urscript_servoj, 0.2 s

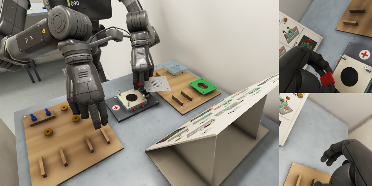R joints 56 23 -43 87 24 -90 47, 601 -175 136, 0 0 -100, 98 -22 0, 41, tips 16 19 124, 24 75 126, 6 75 125, -10 41 66, -21 39 60. L joints 39 11 -39 103 22 -89 16, 493 25 89, 3 6 -100, -87 49 0, 20, tips 15 -28 125, 23 -63 126, 5 -64 125, -10 -43 55, -22 -42 50. Torso joints 356. Base. Camera 889 -249 446, -63 45 -64, 56 83 3
servoj([0.9752, 0.4078, -0.7529, 1.5105, 0.4168, -1.5767, 0.8288]) # right
rq_move(146) # right
set_thumb([0.016, 0.019, 0.124]) # right
set_index([0.024, 0.075, 0.126]) # right
set_middle([0.006, 0.075, 0.125]) # right
set_ring([-0.010, 0.041, 0.066]) # right
set_little([-0.021, 0.039, 0.060]) # right
servoj([0.6794, 0.1929, -0.6887, 1.7895, 0.3793, -1.5530, 0.2748]) # left
rq_move(202) # left
set_thumb([0.015, -0.028, 0.125]) # left
set_index([0.023, -0.063, 0.126]) # left
set_middle([0.005, -0.064, 0.125]) # left
set_ring([-0.010, -0.043, 0.055]) # left
set_little([-0.022, -0.042, 0.050]) # left
set_torso([0.356])
set_base([0.000, 0.000, 0.0000])

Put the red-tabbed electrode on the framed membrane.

servoj([0.9738, 0.4081, -0.7530, 1.5104, 0.4166, -1.5748, 0.8290]) # right
rq_move(145) # right
set_thumb([0.015, 0.019, 0.124]) # right
set_index([0.024, 0.075, 0.125]) # right
set_little([-0.021, 0.039, 0.059]) # right
servoj([0.7437, 0.1426, -0.8304, 1.7521, 0.2715, -1.6064, 0.5505]) # left
rq_move(240) # left
set_thumb([0.020, -0.060, 0.112]) # left
set_index([0.021, -0.047, 0.120]) # left
set_middle([0.005, -0.049, 0.118]) # left
set_ring([-0.010, -0.044, 0.055]) # left
set_torso([0.357])
set_base([0.000, 0.000, -0.0002])
